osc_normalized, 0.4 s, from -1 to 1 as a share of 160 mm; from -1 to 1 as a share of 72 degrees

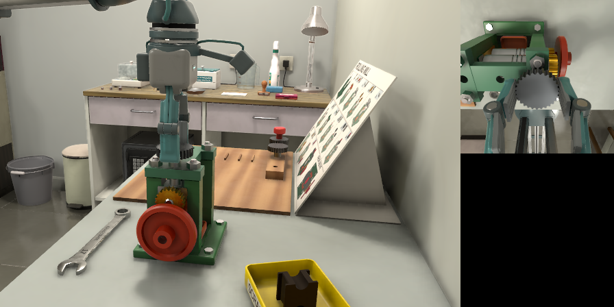R 778 -3 174, 0 0 -100, 4 -100 0, 48. Base. Camera 931 -569 336, -13 95 -28, 99 14 3

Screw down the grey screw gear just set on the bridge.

[0.002, -0.002, -0.002, 0.000, 0.000, -0.641, 0.19, 0.000, 0.000, 0.000]
